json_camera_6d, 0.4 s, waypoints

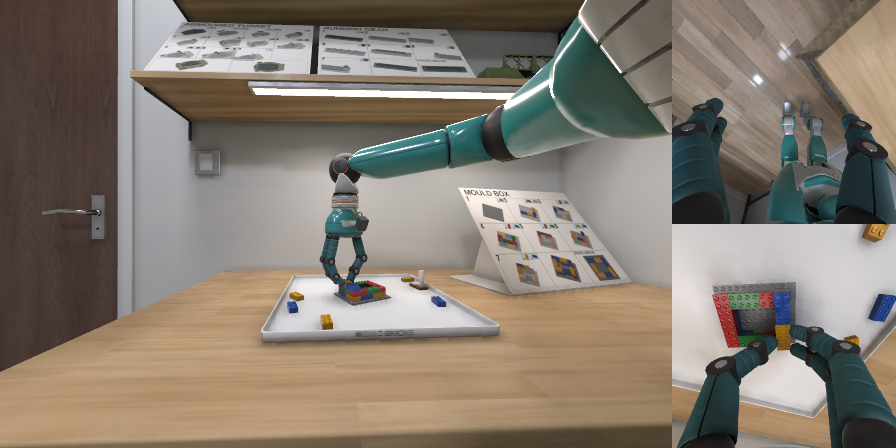R 18 116 490, -1 100 -1, -88 -1 -47, 12, tips 0 -15 146, 12 14 147, -12 14 147. L -377 -58 59, 0 100 0, 70 0 72, 126, tips 0 75 145, 12 -74 147, -12 -74 147. Base. Head -46 0. Camera 160, 0 -100 0
{"right": {"position": [0.018, 0.116, 0.490], "rotation": [0.472, -0.004, -0.881, -0.881, -0.013, -0.472], "gripper": 0.012, "thumb": [0.000, -0.015, 0.146], "index": [0.012, 0.014, 0.147], "middle": [-0.012, 0.014, 0.147]}, "left": {"position": [-0.377, -0.058, 0.059], "rotation": [-0.718, 0.001, 0.696, 0.696, 0.001, 0.718], "gripper": 0.126, "thumb": [0.000, 0.075, 0.145], "index": [0.012, -0.074, 0.147], "middle": [-0.012, -0.074, 0.147]}, "base": [0.000, 0.000, 0.000], "head": [-0.800, -0.001]}

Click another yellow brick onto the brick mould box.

{"right": {"position": [0.017, 0.117, 0.489], "rotation": [0.472, -0.004, -0.882, -0.882, -0.014, -0.472], "gripper": 0.000, "thumb": [0.000, -0.011, 0.144], "index": [0.012, 0.009, 0.146], "middle": [-0.012, 0.009, 0.146]}, "left": {"position": [-0.377, -0.059, 0.059], "rotation": [-0.718, 0.001, 0.696, 0.696, 0.000, 0.718], "gripper": 0.126, "thumb": [0.000, 0.075, 0.145], "index": [0.012, -0.074, 0.147], "middle": [-0.012, -0.074, 0.147]}, "base": [0.000, 0.000, 0.000], "head": [-0.798, -0.001]}
